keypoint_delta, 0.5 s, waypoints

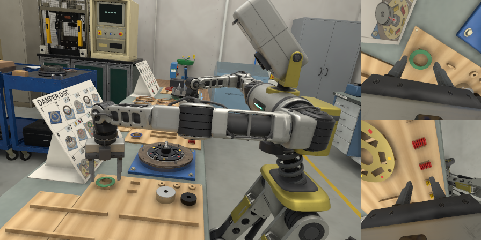R 78 404 1239, 0 100 0, 99 0 -13, 45. L -200 424 701, 0 100 0, 98 0 22, 68. Base. Camera 457, 2 30 95, 100 -8 0

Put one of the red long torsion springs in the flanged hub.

R526516587501501496501500504 L500500500505500502496500500 B500500500
